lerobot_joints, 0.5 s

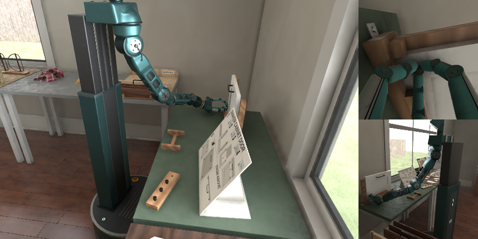R joints -62 26 50 -48 -25 104, 493 471 67, 97 22 0, 14 -63 77, 11, tips 0 -11 153, 12 7 152, -14 8 152. Torso joints 656. Base. Camera 688 -969 712, -30 83 -47, 94 35 2
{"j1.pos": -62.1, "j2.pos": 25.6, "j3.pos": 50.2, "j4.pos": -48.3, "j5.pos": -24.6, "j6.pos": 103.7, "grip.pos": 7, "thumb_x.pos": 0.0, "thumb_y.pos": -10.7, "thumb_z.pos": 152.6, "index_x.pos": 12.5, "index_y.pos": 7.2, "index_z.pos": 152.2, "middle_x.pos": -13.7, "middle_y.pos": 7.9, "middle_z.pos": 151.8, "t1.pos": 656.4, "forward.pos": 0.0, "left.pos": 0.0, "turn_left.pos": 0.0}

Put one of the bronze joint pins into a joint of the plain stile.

{"j1.pos": -62.1, "j2.pos": 25.7, "j3.pos": 50.0, "j4.pos": -48.5, "j5.pos": -24.5, "j6.pos": 103.9, "grip.pos": 19, "thumb_x.pos": 0.0, "thumb_y.pos": -22.1, "thumb_z.pos": 152.7, "index_x.pos": 21.0, "index_y.pos": 12.1, "index_z.pos": 152.4, "middle_x.pos": -22.0, "middle_y.pos": 12.6, "middle_z.pos": 152.0, "t1.pos": 656.4, "forward.pos": 0.1, "left.pos": 0.0, "turn_left.pos": 0.0}
